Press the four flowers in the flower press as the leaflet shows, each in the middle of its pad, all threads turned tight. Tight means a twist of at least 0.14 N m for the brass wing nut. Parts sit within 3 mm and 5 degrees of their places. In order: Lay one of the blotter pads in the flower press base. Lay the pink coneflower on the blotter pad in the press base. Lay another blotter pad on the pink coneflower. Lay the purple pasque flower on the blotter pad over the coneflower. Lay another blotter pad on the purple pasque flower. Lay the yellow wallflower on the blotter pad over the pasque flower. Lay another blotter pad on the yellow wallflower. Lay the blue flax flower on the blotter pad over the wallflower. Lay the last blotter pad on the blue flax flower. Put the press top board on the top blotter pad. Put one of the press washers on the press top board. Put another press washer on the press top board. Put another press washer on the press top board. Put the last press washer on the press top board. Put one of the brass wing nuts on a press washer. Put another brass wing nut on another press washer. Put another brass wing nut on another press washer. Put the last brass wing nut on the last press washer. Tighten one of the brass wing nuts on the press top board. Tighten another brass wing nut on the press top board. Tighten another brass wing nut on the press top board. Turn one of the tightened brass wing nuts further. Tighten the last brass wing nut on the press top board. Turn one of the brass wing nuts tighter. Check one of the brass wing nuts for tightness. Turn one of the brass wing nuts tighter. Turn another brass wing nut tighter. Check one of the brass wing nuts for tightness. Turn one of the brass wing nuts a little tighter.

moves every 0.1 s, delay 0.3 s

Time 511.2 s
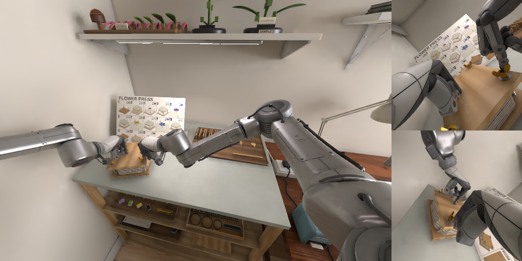C534 R443617361468593517417464543000t523548587i518553635m506547581r489543571e566557345 L414619374508593536481537409000t522452587i519449634m506453580r489457571e362545268 E483534

R487500497i500502501
R488499501i500501500
R490500505
R492500508i499504502
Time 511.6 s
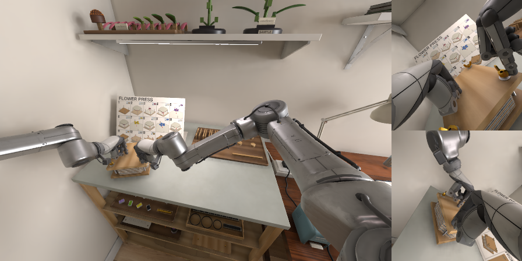C534 R440617358468593517417464542000t522548587i519548633m506547581r489543571e562557346 L414620374508593536481537409000t522452587i519449634m506453580r489457571e362545268 E483534

R496500510i498508503
R500500511i498509503
R505500511
R509500511i498506502
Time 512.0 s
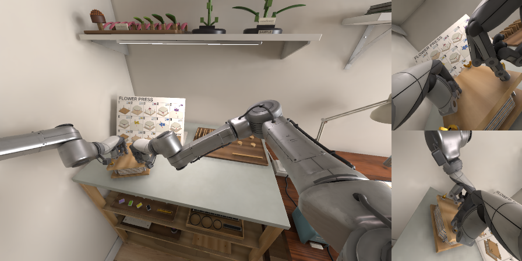C534 R435617359468593517417464542000t523548587i520545632m506547581r489543571e558557346 L414620374508593536481537409000t522452587i519448635m506453580r489457571e362545268 E483534

R511500509i498508503
R513500506i499502501
R514500502e512499499
R513500498i500495498e511500499
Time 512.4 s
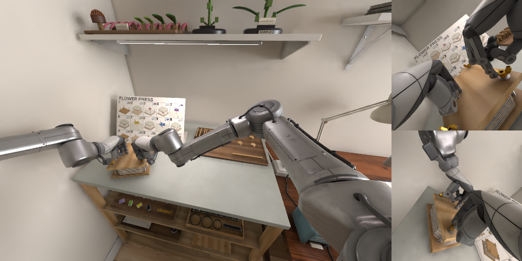C534 R437617363468593517417464542000t523548587i518553634m506547581r489543571e559557346 L414620375508593536481537409000t522452587i519448635m506453580r489457571e362545268 E483534

R511500495i501495498e509500499
R508500492i501494498e507501499
R504500490i501493498e502502500
R501500488i501492497e499500500
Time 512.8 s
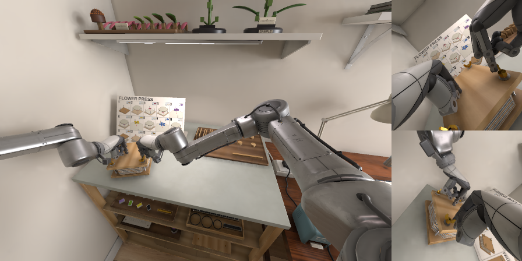C534 R442617364468593517417464542000t523548587i518558636m506547581r489543571e564556346 L414619374508593536481537409000t522452587i519448635m506453580r489457571e362545268 E483534

R496500488i501491497e494502501 Li499498500
R492500488i501492497e491503501
R494501492i500498499e492502501
Ri500497499e497498500 Li499497501
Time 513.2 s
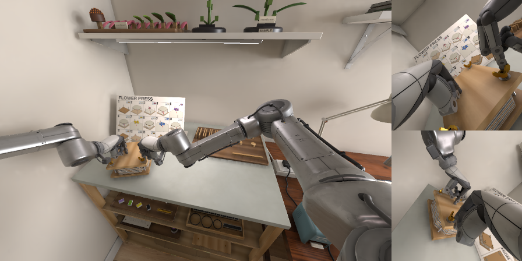C534 R443616361468593517417464543000t523548587i518554635m506547581r489543571e566556345 L414619374508593536481537409000t522452587i519449634m506453580r489457571e361544268 E483534

Ri500498499
Li499496501
R500500500i499502501 Li499497501
Ri499506503
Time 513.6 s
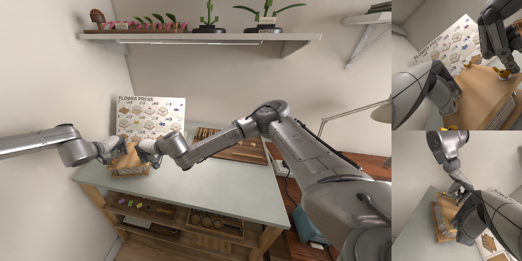C534 R442617358468593517417464542000t523548587i519547632m506547581r489543571e564557345 L414620374508593536481537409000t522453587i519449634m506453580r489457571e362545268 E483534

R500500501i499506503 Li499496501
Ri499506502 Li499497501
R499499502i499506502
hold
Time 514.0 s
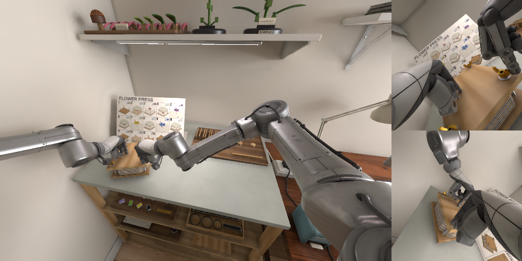C534 R441617358468593517417464542000t523548587i519547633m506547581r489543571e564557346 L414620374508593536481537409000t522453587i518448635m506453580r489457571e362545268 E483534

hold
hold
R495500499
R490500498i499505502 Li499498500
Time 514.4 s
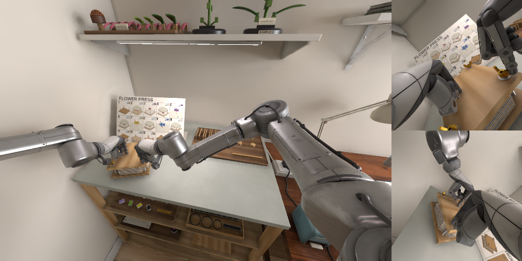C534 R441617358468593517417464542000t522547587i519549633m506547581r489543571e564557346 L414620374508593536481537409000t522452587i518448635m506453580r489457571e362545268 E483534

R487500499i499506502
R488500502i499507502
R490500506 Li499494502
R494500509i499507502 Li499493502
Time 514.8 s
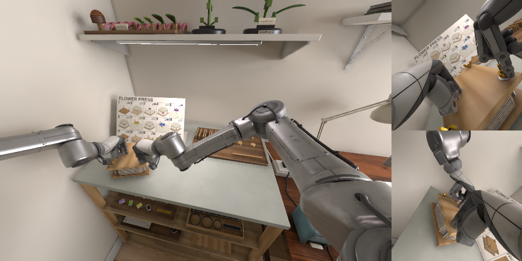C534 R439617358468593517417464542000t522548587i519548633m506547581r489543571e562557346 L414620374508593536481537409000t522452587i518448635m506453580r489457571e361545268 E483534

R498500511 Li500500501
R502500512i498506502 Li499497501
R506500511 Li500501500
R509500510 Li499498501
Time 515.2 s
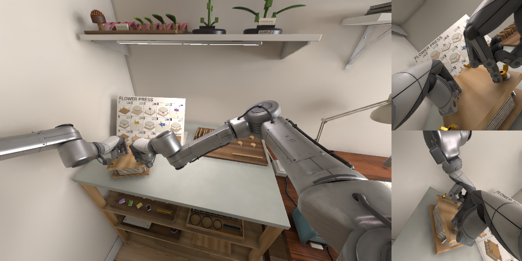C534 R435618360469593517417464542000t522548587i519551634m506547581r489543571e558557346 L414620374508593536481537409000t522452587i518446635m506453580r489457571e362545268 E483534

R511500507i499503501 Li500499500
R513500504i499502500 Li500501500
R513500500i500499500
R512500496i500498499e510498499 Li499498501
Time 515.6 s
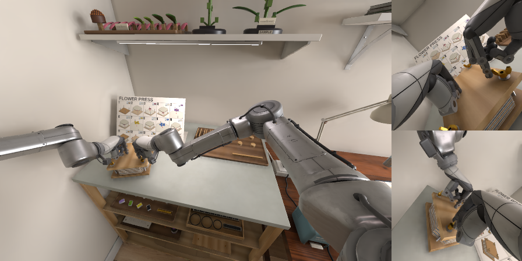C534 R437618365468593517417464542000t523548587i517559637m506547581r489543571e560557346 L414620374508593536481537409000t522452587i518448635m506453580r489457571e362545268 E483534

R510500494i501495499e509500499 Li500499500
R506500492i501494498e506502499
R502500490e500500500 Li500499501
R499499489e498499500 Li499497501
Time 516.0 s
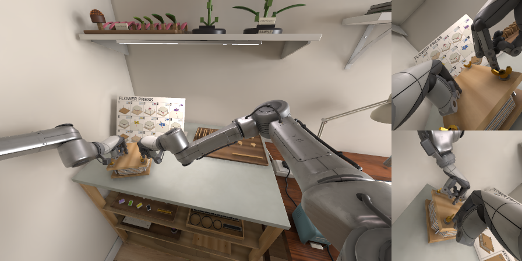C534 R442617364468593517417464542000t523548587i518558636m506547581r489543571e564557346 L414620374508593536481537409000t522452587i519448634m506453580r489457571e362545268 E483534

R496501489e493504501 Li499497501
R490501488e490503501 Li500499500
R486501488i500498500e485503502
R487500495i500502501e487501501
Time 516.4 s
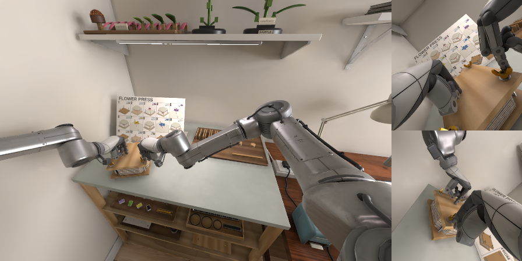C534 R443618361469593518417464543000t523548587i518554635m506547581r489543571e566557345 L414620374508593536481537409000t522453587i519449634m506453580r489457571e361545268 E483534

R491500498i500502501e490502501 Li499497501
R496500500500500501500i500503501e496500500 Li499496501
Re498501500 Li499496501
Ri499505502 Li499498501
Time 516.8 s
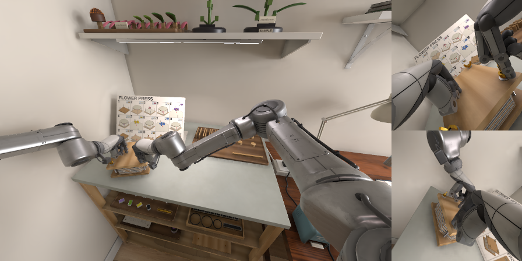C534 R439617358468593517417464542000t523548587i519548633m506547581r489543571e562557346 L414619374508593536481537409000t522452587i518447635m506453580r489457571e362545268 E483534

Li500501500
Li499496501
R496500502i499505501 Li499500500
R492500505i499505501 Li500499500
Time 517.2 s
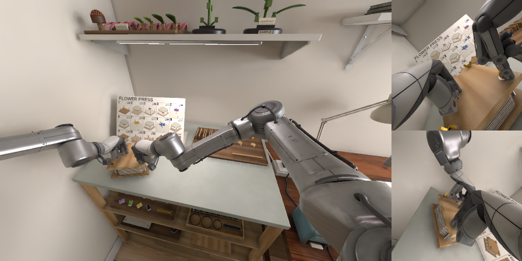C534 R438618358468593517417464542000t523548587i519549633m506547581r489543571e561557346 L414620374508593536481537409000t522452587i518447635m506453580r489457571e362545268 E483534

R491499508i499506501 Li499498501
R494499509i499505501 Li500501500
R499500511i499505501 Li500499500
R503500511 Li500502499
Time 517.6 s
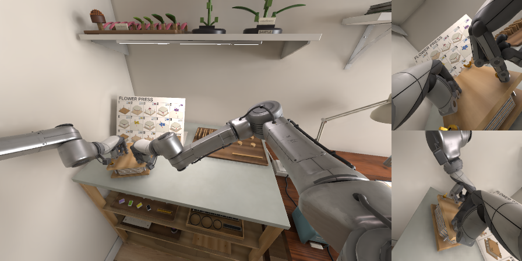C534 R436618359468593517417464542000t522547587i519549634m506547581r489543571e559558346 L414620375508593536481537409000t522452587i518447635m506453580r489457571e362545268 E483534

R507500511i499506502
R510501509 Li500504499
R512501507i499507502
R513500504i499503501
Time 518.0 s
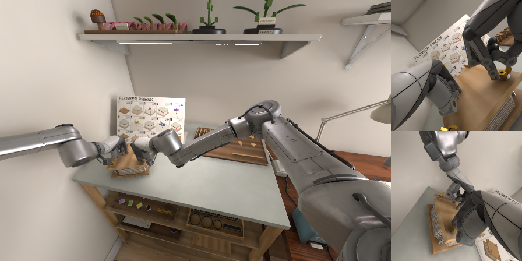C534 R436617363468593517417464542000t522547587i519549634m506547581r489543571e558557346 L414620375508593536481537409000t522452587i518447634m506453580r489457571e362545268 E483534

R513500500 Li500502499
R512500497i500499500
R510500494i500499500 Li500501499
R507500490
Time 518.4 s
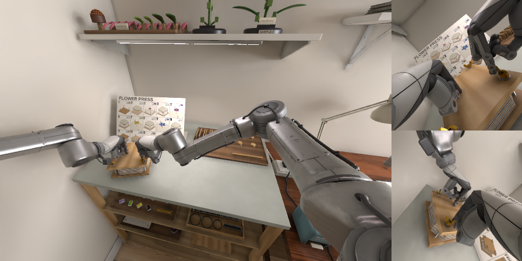C534 R440618365468593517417464542000t523548587i518556636m506547581r489543571e562557346 L414620374508593536481537409000t522452587i519449634m506453580r489457571e362545268 E483534

R503500489
R499500488i500496499
Ri501494498 Li500499500
Ri501494498 Li500499500
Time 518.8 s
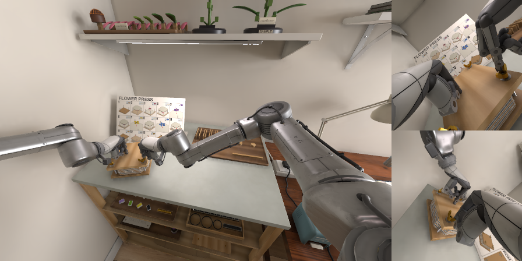C534 R443618362468593517417463543000t523548587i517559637m506547581r489543571e566558345 L414620374508593536481537409000t522453587i519450634m506453580r489457571e362545268 E483534

R498499496i501494498
R498498498i502489496 L500507499
R498493499i502488496 L501499499
R497488499i502489496 L501490499
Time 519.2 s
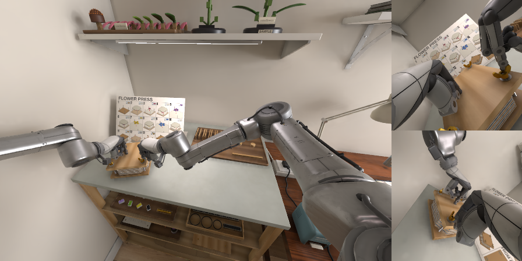C534 R443617361468593518418463543000t523548587i518557636m506547581r489543571e566558345 L414620374508593536481537409000t522453587i519451634m506453580r489457571e361545268 E483534

R495486499 L501481500
R493486498e490486501 L501475499e503488502
R492488499i500501500e489487501 L502476498e505478501
R494491500i499503502e492491501 L501482498
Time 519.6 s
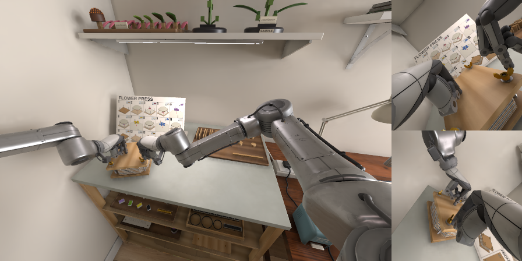C534 R443615361468593517417464543000t523548587i520546632m506547581r489543571e566556344 L414617374508593535481536409000t522453587i519451633m506453580r489457571e362543267 E483534

R498495500i499504502e495497500 L501489499
R500498500e497501500
Ri499504501e498502500
hold
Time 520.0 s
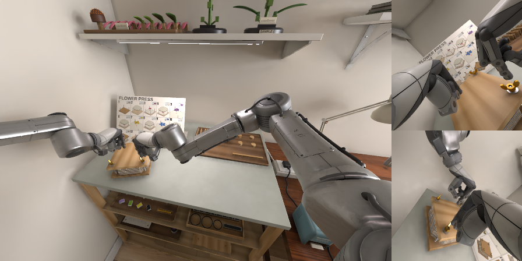C534 R440611361468593517417464542000t523548587i519547633m506547581r489543571e563551345 L414610374508593535481536409000t522453587i519451633m506453580r489457571e363535267 E483534

hold
hold
Ri500502501
hold
hold
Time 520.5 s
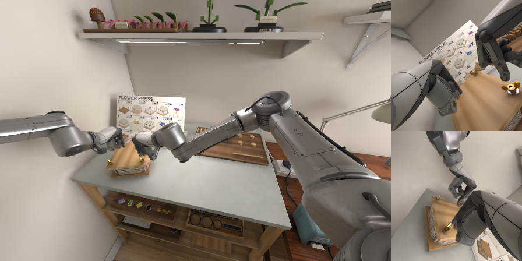C534 R439610361468593517417464542000t522547587i519549634m506547581r489543571e563550345 L414608374508593535481536409000t522453587i519451633m506453580r489457571e363533267 E483534

R502500498
hold
hold
hold
Rt500500502i499503501
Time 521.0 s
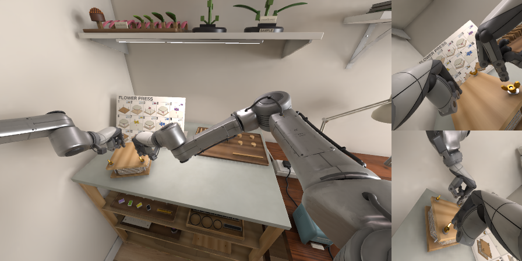C534 R440610361468593517417464542000t523548587i519551634m506547581r489543571e563550345 L414608374508593535481536409000t522453587i519451633m506453580r489457571e363533267 E483534

Rt498498519i498518504
Rt493481541i497535505
Rt489457544i498547501
Rt489446527i500543497
Rt493459507i500527496
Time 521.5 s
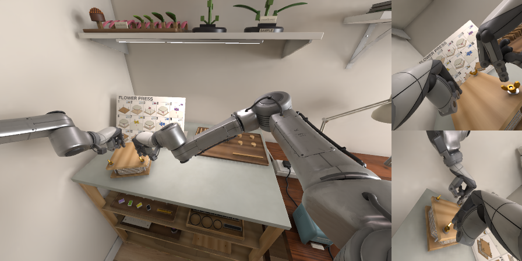C534 R440610361468593517417464542000t522548592i518556636m506547581r489543571e563550345 L414608374508593535481536409000t522453587i519451633m506453580r489457571e363533267 E483534

Rt497481498i500514496
Rt499493498
Ri500503499
hold
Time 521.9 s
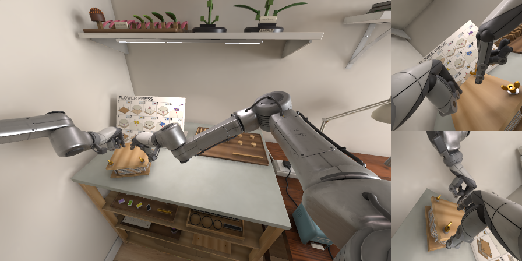C534 R440610361468593517417464542064t510496635i517607636m506547581r489543571e563550345 L414608374508593535481536409000t522453587i519451633m506453580r489457571e363533267 E483534

hold
hold
hold
hold
hold
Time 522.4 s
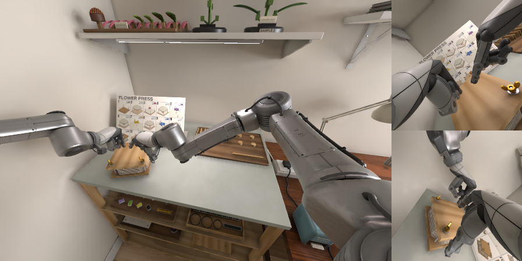C534 R440610361468593517417464542074t509490633i516612634m506547581r489543571e563550345 L414608374508593535481536409000t522453587i519451633m506453580r489457571e363533267 E483534

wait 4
R501499500500498499500t501506501i500492501
R501498500500496498500t502510501i500489501 L501499499499500501500
R500498500500492497500t502512501i500488501 L500498499
R500498500500488496500t502511500i500490500 L500497498499500501500
R500497501500485495500t502510500i500489500 L498498498498499502500
R500497500499483494500t502510500i500489500 L497498498497499502500
R499497500499482493500t502511500i500489500 L498498499497499501500
